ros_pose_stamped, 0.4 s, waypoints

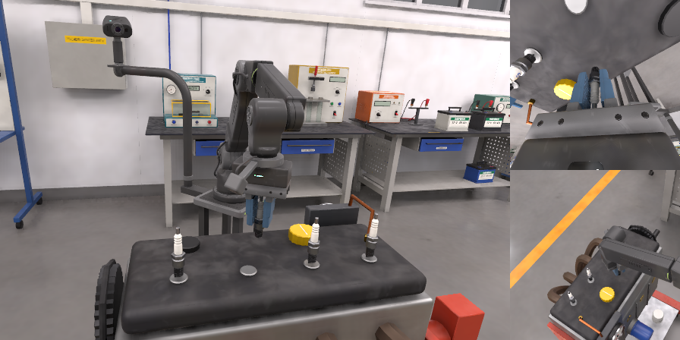R 395 322 59, 0 0 -100, 28 -96 0, 18. Camera 898 594 330, -83 -47 -30, -51 86 5
pose: {position: {x: 0.3952, y: 0.3224, z: 0.0587}, orientation: {x: -0.990, y: -0.142, z: 0.000, w: 0.000}}
gripper: {position: 0.0175}

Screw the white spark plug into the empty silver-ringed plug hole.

pose: {position: {x: 0.4638, y: 0.3486, z: 0.0727}, orientation: {x: -0.972, y: -0.234, z: 0.002, w: 0.000}}
gripper: {position: 0.0119}
